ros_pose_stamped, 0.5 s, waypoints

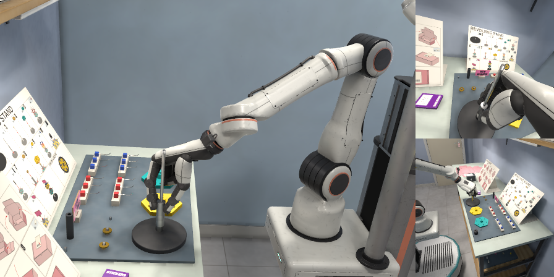R 530 141 109, 20 27 -94, 84 -55 1, 12, tips 22 49 176, 34 81 178, 9 84 178, -14 61 80, -31 59 72. Base. Camera 543 1111 721, -11 -91 -40, -99 8 9
pose: {position: {x: 0.5299, y: 0.1407, z: 0.1093}, orientation: {x: -0.867, y: -0.469, z: -0.153, w: 0.074}}
gripper: {position: 0.0117}
thumb: {thumb_x: 0.0216, thumb_y: 0.0493, thumb_z: 0.1764}
index: {index_x: 0.0343, index_y: 0.0809, index_z: 0.1784}
middle: {middle_x: 0.0086, middle_y: 0.0837, middle_z: 0.1782}
ring: {ring_x: -0.0141, ring_y: 0.0605, ring_z: 0.0795}
little: {little_x: -0.0312, little_y: 0.0592, little_z: 0.0722}
base: {forward: 0.0000, left: 0.0000, turn_left: 0.000}

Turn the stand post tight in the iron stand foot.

pose: {position: {x: 0.5296, y: 0.1426, z: 0.1108}, orientation: {x: -0.975, y: -0.147, z: -0.166, w: 0.016}}
gripper: {position: 0.0000}
thumb: {thumb_x: 0.0231, thumb_y: 0.0654, thumb_z: 0.1715}
index: {index_x: 0.0321, index_y: 0.0717, index_z: 0.1753}
middle: {middle_x: 0.0079, middle_y: 0.0745, middle_z: 0.1742}
ring: {ring_x: -0.0141, ring_y: 0.0603, ring_z: 0.0795}
little: {little_x: -0.0307, little_y: 0.0592, little_z: 0.0722}
base: {forward: 0.0000, left: 0.0001, turn_left: 0.000}
